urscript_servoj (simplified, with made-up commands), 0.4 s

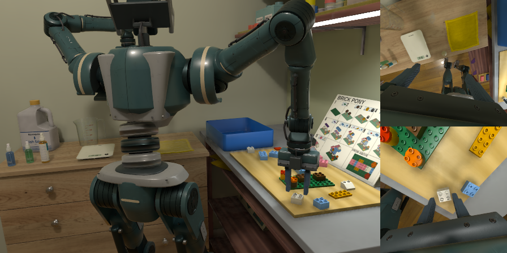R joints 49 135 -118 130 -105 29 8, 21 -488 56, -1 0 -100, -22 -98 0, 41. L joints -20 134 40 108 132 -88 41, 380 260 402, 0 0 -100, 0 -100 0, 110. Torso joints 446. Base. Camera -897 -471 465, 92 32 -23, 32 -95 -4
right: servoj([0.8580, 2.3632, -2.0514, 2.2671, -1.8374, 0.5033, 0.1415])
right: rq_move(160)
left: servoj([-0.3545, 2.3365, 0.7058, 1.8827, 2.3083, -1.5370, 0.7078])
left: rq_move(0)
set_torso([0.446])
set_base([0.000, 0.000, 0.0000])

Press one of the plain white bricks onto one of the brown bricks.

right: servoj([0.8888, 2.3252, -2.0920, 2.2401, -1.8852, 0.4955, 0.1846])
left: servoj([-0.3550, 2.3389, 0.7067, 1.8821, 2.3092, -1.5367, 0.7086])
set_base([0.000, 0.000, -0.0002])
